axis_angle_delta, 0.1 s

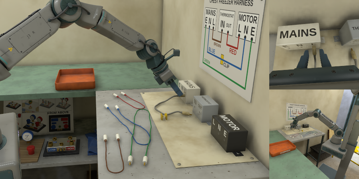R 799 139 53, 57 -16 -80, -26 -97 1, 30. Camera 206 -810 444, 36 87 -33, 92 -39 0

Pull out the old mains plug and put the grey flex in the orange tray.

position: 0.6 -0.2 -1.0; rotation: 0.71 -0.59 0.39 0.1
